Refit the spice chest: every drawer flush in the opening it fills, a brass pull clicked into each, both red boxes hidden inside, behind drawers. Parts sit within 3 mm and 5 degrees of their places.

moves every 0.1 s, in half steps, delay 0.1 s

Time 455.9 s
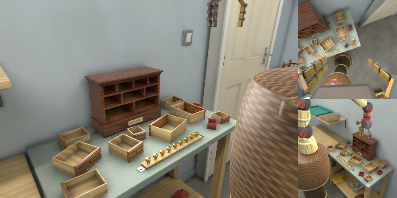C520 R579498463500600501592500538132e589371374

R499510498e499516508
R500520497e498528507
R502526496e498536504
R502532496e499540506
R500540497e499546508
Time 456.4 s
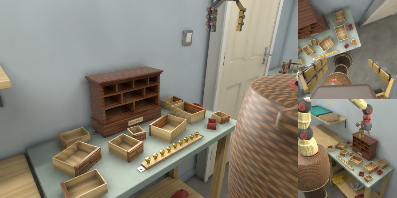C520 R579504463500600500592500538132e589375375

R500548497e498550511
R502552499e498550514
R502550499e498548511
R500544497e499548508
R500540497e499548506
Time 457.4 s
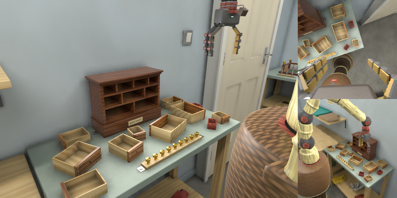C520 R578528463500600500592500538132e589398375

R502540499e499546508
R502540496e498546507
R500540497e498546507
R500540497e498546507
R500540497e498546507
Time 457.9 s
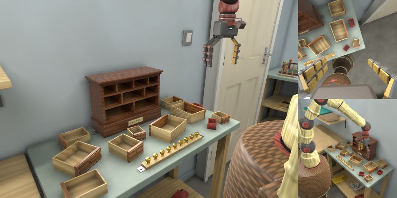C520 R578539463500600501592500538132e589409375

R500538497e499546506
R502540499e498546507
R502540499e499546508
R502540499e499546508
R500538497e499546506
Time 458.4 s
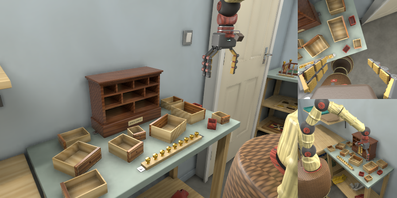C520 R579550463500600500592500538132e589420376

R500540497e498546507
R500538497e498544507
R500536497e498544507
R500538497e499544506
R500540497e498546507
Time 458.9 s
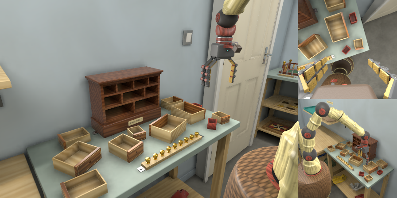C520 R578560463500600500592500538132e589430375

R502542499e499546508
R502538499e498546507
R502538499e499544506
R500538497e498544507
R500538497e498544507
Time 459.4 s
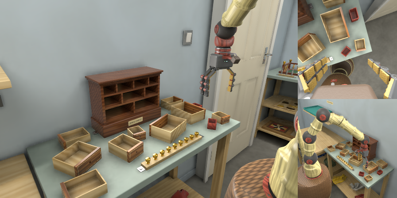C520 R579570463500600500592500538132e589441375

R500538497e498544507
R502536499e499544506
R502530499e500542503
R502524499e498538501
R499514498e500526503
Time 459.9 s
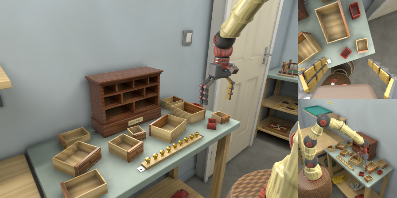C520 R579580463500600500592500538132e589451375

R499506498e499514506
hold
hold
R495500494500498500463
R461500472505492504500
R423502447511484504500
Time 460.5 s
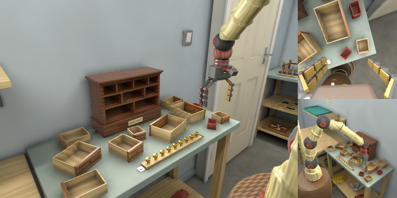C520 R578582462500600500592500538132e589454374

R396502428514480505500
R387504422512480506500
R384508425509482508500
R385510426507482510500
R385510426507482510500
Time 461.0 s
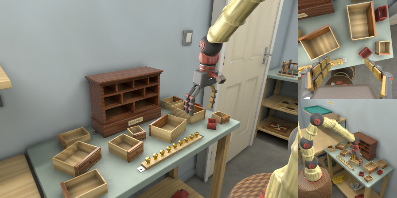C520 R554583446496599510586498552111e585451360

R385510423509482508500
R387512422507484510500
R387512425507484510500
R388512427507482510500
R385512426507482510500
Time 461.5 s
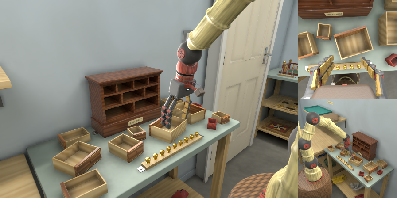C520 R524587427488598517577498563095e581451352

R387514425506482511500
R387516425507480512500
R393520430507478512500
R404522439507480512500
R441514462504486509500
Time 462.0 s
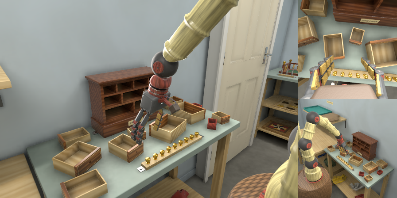C520 R496591409479595521566498575095e573452350

R477504482
R500496497
hold
hold
hold
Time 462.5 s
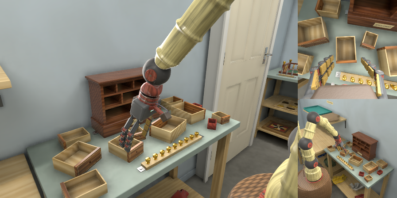C520 R488593404474594521561499579095e570454350

hold
hold
hold
R499500496
R498508494500500503500
R496520495
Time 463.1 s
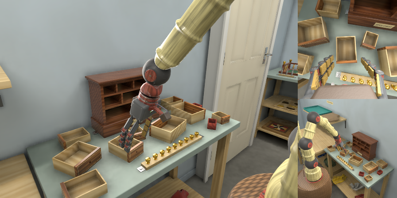C520 R488594403474594521561500579095e569454350

R497528500
R497528502
R498524501500500500474
R501516502
R500508500
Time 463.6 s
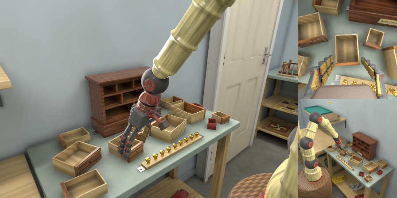C520 R486601404473594521562500579095e565456353

hold
R502498499
hold
hold
R502466509
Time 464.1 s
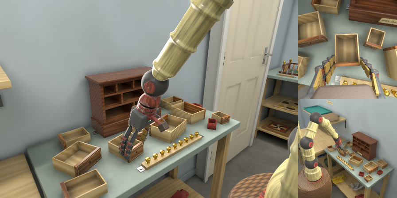C520 R486602404473594521562500579080e564457354

R498434521
R491400542501502502500
R488390557500506500500
R481384569500516500500
R478390571500526500500
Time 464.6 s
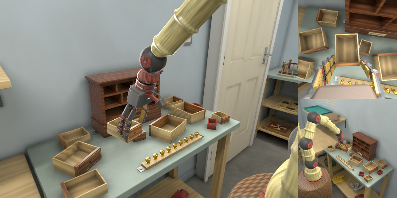C520 R484583413473594521563501577080e570453351

R480418560502528499500
R485446544502524499500
R492474523503514500500
R497486510
R501494502501502502500
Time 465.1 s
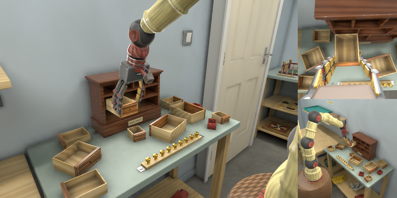C520 R480568425478594526577500564080e570451352

hold
hold
hold
R500496500
R498496504
R495496506
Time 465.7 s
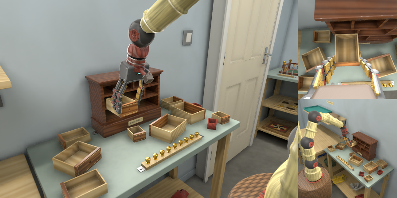C520 R479568425478594526577500564080e570451352

R495496506500500500500
R495494506
R496496505
R498496507
R498496507
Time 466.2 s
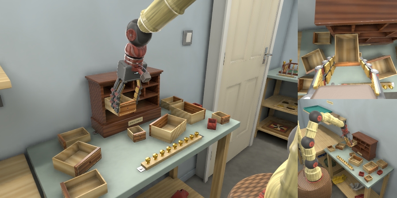C520 R477568427478594526577500564080e568452354

R498494507
hold
R500496500
R502496499
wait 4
R503494498
hold
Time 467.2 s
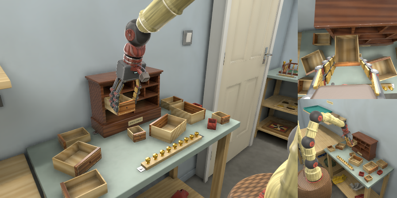C520 R476568428478594526577500564080e567452355

hold
hold
R496498508
R489498518
R479498528
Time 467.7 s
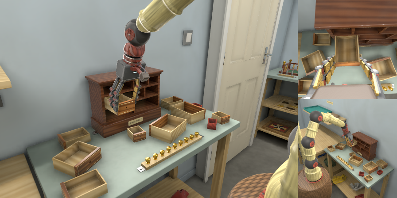C520 R476567428478594526577500564080e567453355

R474496532
R474494535
R474494535
R478496531
R482498523500500500510
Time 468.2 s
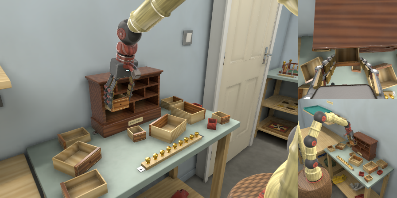C520 R469567437478594526577500564080e560455361

R492496513500500500509
R500496503501500502500
hold
hold
R502496499
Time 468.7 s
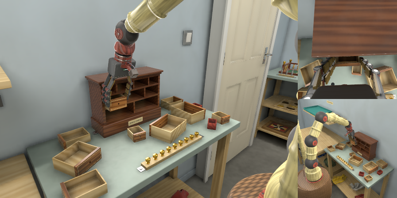C520 R467568440478594526577500564087e558457363

hold
hold
hold
R517498482508500507500
R532502466517500512500
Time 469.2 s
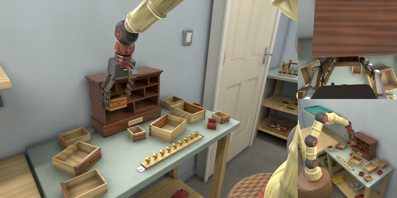C520 R467568440478594526577500564089e558457363

R544502452520500517500
R543500458520500517500
R545502486
R542504519
R522500533
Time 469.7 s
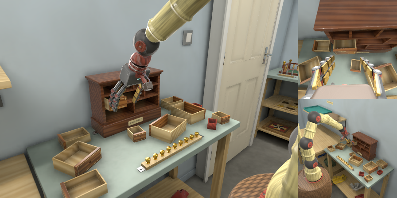C520 R477569432467586539577500564089e570452352

R500500527500500500500
R484494522
R481494524
R479494528
R479496528
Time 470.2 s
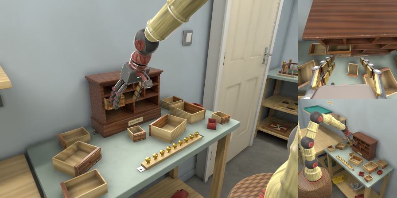C520 R476569439467586539577500564089e568453356

R484496522
R491496514
R496496508
R498494507
R498496504
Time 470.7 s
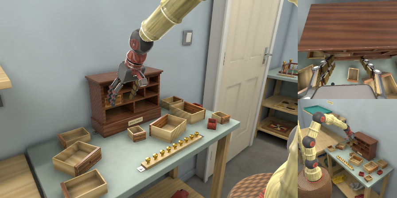C520 R471569445467586539577500564089e564455360

hold
hold
R496510458497496500540
R487524415496490498540
R474538382496484495540
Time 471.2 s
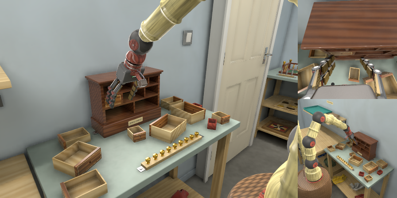C520 R470571440467587537575501566089e564455359

R461540377495480494540
R453548378491476492540
R447550382491476492537
R445552384491474492500
R444554385491472492500
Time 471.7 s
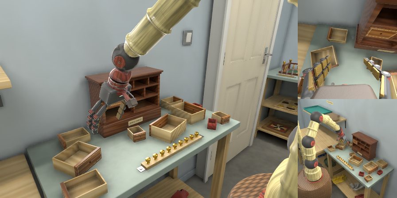C520 R459583410467590527562499578116e559456354

R447556392491470492500
R453554408493472490500
R471534442494480495500
R489512476496490498500
hold
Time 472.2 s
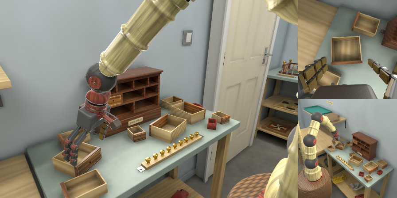C520 R448595389470594516545499589132e546461352

hold
hold
R499510498
R496524498
R496532498
